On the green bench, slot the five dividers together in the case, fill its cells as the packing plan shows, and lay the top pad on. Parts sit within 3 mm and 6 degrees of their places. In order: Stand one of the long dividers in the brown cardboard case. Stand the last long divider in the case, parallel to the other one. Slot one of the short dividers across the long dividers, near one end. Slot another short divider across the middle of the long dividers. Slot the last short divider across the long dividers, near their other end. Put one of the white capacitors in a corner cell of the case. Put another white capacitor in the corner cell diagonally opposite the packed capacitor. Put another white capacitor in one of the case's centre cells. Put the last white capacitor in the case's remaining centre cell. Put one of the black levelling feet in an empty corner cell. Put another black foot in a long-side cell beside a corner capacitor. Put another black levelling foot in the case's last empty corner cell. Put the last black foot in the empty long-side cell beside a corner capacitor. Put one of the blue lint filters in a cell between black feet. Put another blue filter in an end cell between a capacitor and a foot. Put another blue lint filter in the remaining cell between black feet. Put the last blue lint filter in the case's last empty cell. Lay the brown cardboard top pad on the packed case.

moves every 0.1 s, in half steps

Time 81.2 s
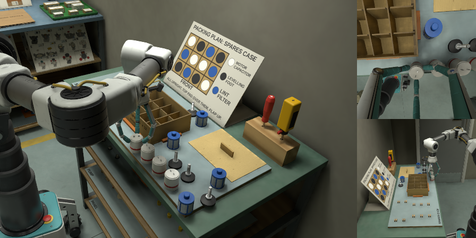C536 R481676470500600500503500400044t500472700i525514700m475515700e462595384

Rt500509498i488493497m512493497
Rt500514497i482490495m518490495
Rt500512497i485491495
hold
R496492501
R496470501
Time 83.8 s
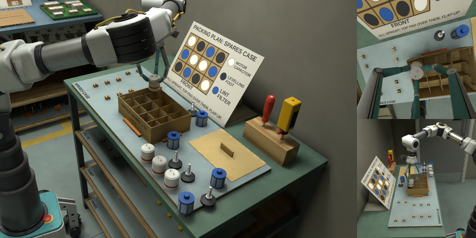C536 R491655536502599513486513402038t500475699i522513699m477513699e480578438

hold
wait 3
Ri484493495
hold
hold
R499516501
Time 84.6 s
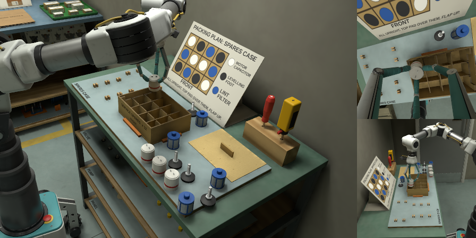C536 R491655536503599513486513402038t500475699i521513699m477513699e480578438

R500536500
R500558500
R499566501e508528503
R497564503
R497556503
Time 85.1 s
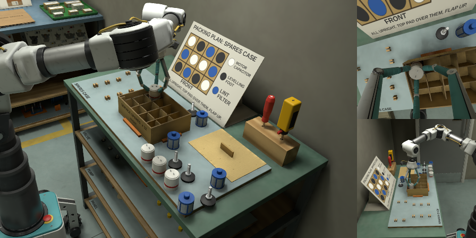C536 R492667536503599513486513402038t500475699i521513699m477513699e482583439

R496540501
R497524500t500508498i488494496m513493496
R497512500t500503499i496498499m504498499
R499506501t500499500i501500500m499500500
Rt500499500i501501500m499501500
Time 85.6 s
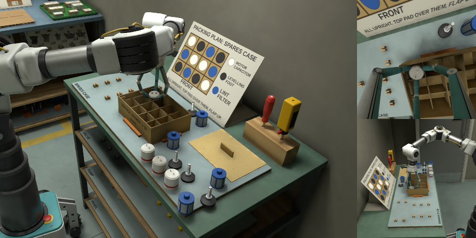C536 R492674536503599513486513402040t500474699i522514699m476514699e483585439

Rt500498500i501501500m498501500
R497492500i501501500
R497486500
R496480501t500499500
R496484501
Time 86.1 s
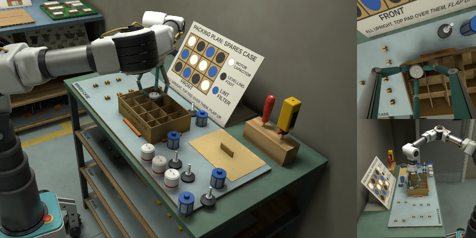C536 R492672536503599513486513402044t500472699i524515699m474515699e482585439

Ri501500500
R499494501t500499500
Ri501500500
Ri501500500
hold
Rt500499500
hold
hold
Rt500499501
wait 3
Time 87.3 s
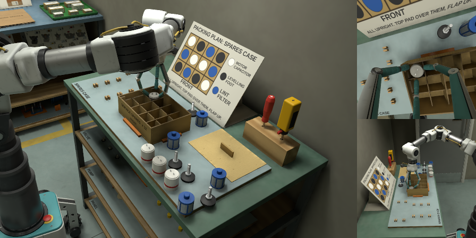C536 R492671536503599513486513402046t500470700i525515699m474515699e482584439

R497496497506492500500t500503500i498499500m502499500
R497494494511484500500t500505500i496498500m504498500
R499494490516476502500
R499492490517474500500i498499500m501499500
R500492492517474500500t500506498i493496498m507496498
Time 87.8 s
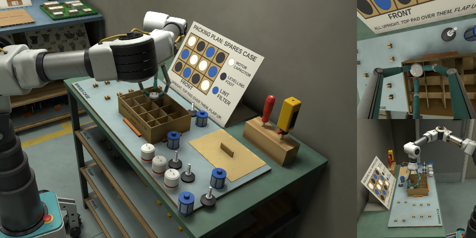C536 R492670535500598521498521402037t500475700i522513699m478513699e482588432

R499492493517476500500t500502500i498499500m501499500
R499504496513484502500t500499501i501500501m500500501
R497512497t500497501
R496516501t500498500
R497512503
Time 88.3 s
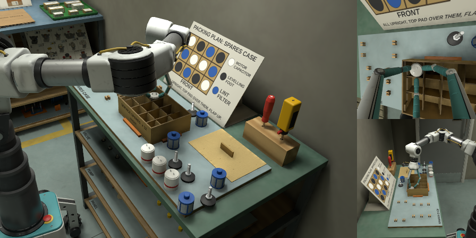C536 R492672534497596529509529405036t500476699i521512700m479512700e482592426

R497506506
R497502508
R496498510
R496498510
R497498508
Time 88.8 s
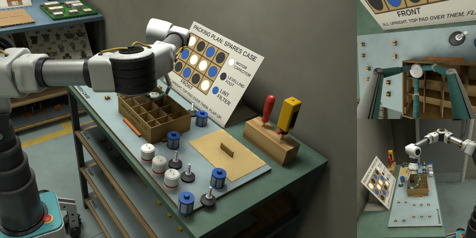C536 R492673536497596529509529405036t500475699i521512700m479512700e482593427

R497498506
Ri500500499
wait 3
Ri500500501
hold
hold
R497492500e499494499
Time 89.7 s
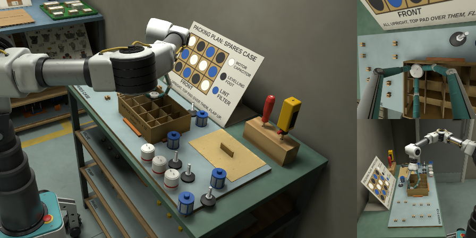C536 R492673536497596529509529405036t500475699i521512700m479512700e483593428

R497482497
R497458497
R497438489499502499500t500497500i502501500m498501500
R496440459496514501500t500492500i507504500m493504500
R494458422491528503500t500492500m492504500
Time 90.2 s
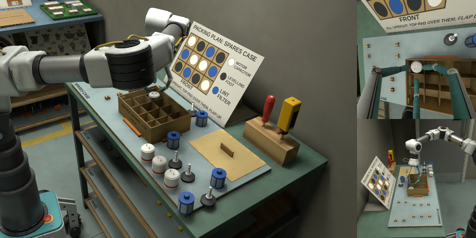C536 R492663532498596528504528404046t500470699i526515700m475515700e481588425

R493480392489538505500
R495494383486542505500m498501500e468488412
R496500381486544505500
R495502380486544505500
R494502381486544505500
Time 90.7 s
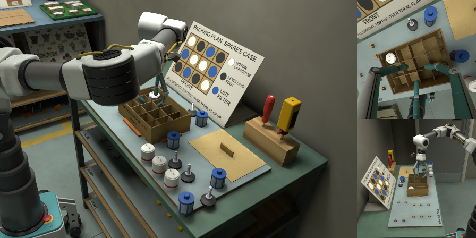C536 R492662505502598519471519406053t500467699i528516700m471516700e474586406

R496502381484544507500
R495502383484544507500
R495502383483542505500e455518424
R496502381484542504500e452518430
R495502383486542505500e449524430
